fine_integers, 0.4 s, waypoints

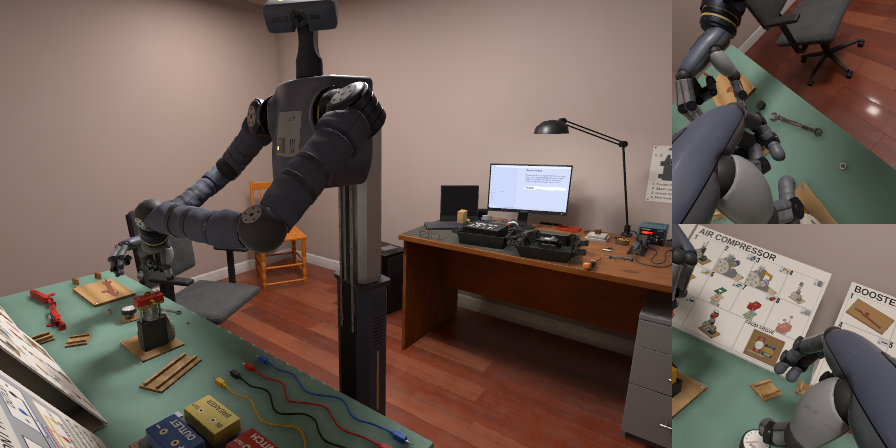R 498 -281 983, 29 51 -81, 83 29 47, 46, tips 15 16 124, 24 77 126, 7 77 126, -10 40 66, -21 39 60. L 428 -119 998, -9 1 -100, 7 100 1, 8, tips 18 -30 106, 18 -62 106, 6 -43 73, -10 -40 65, -21 -40 59. Base. Camera 637 978 1383, -54 -81 -23, -83 56 -2
49804,-28053,98279,-15890,-24943,-9530,4605,1522,1613,12449,2398,7720,12572,664,7715,12552,-974,3985,6607,-2125,3883,5962,42803,-11869,99825,-997,-30541,-135,757,1758,-2992,10561,1831,-6160,10647,612,-4338,7284,-974,-4039,6497,-2137,-3951,5878,0,0,0

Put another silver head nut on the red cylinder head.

49818,-28043,98284,-15891,-24946,-9528,4630,1513,1623,12449,2400,7700,12570,663,7790,12543,-978,3976,6607,-2101,3884,5964,41074,-13988,90708,4053,-29991,212,926,1731,-2985,10638,1783,-6413,10786,609,-4347,7472,-977,-3961,6593,-2118,-3976,5985,4,0,-2
